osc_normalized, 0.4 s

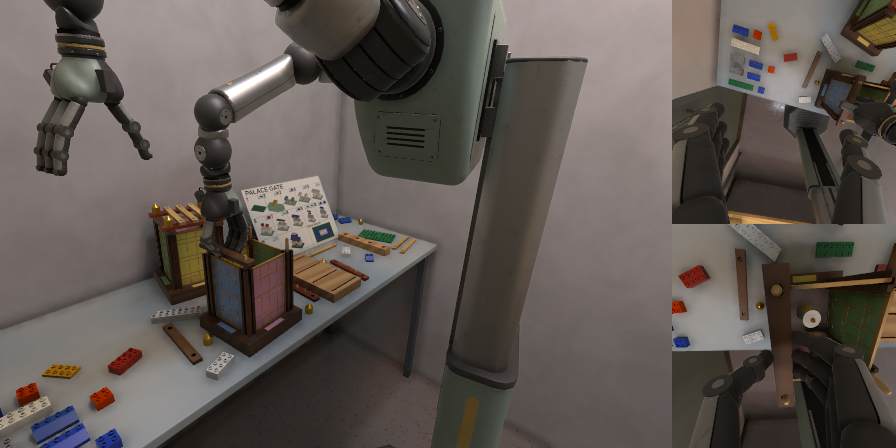R 474 87 253, -3 -4 -100, -12 -99 4, 19, tips 0 -21 145, 23 17 146, 0 16 146, -23 16 147. L 503 313 497, 1 0 -100, 0 -100 0, 126, tips 0 76 145, 23 -74 147, 0 -74 147, -23 -74 147. Base. Camera -96 644 604, 42 -84 -34, -89 -46 4

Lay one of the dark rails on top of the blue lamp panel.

[0.000, -0.002, -0.088, 0.000, 0.000, 0.000, 0.93, 0.000, 0.000, 0.000, 0.000, 0.000, 0.000, 0.000, 0.000, 0.000, 0.000, 0.000, 0.000, 0.000, 0.000, 0.000, 0.000, 0.000, 0.000, -1.00, 0.000, 0.000, 0.000, 0.000, 0.000, 0.000, 0.000, 0.000, 0.000, 0.000, 0.000, 0.000, 0.000, 0.000, 0.000]
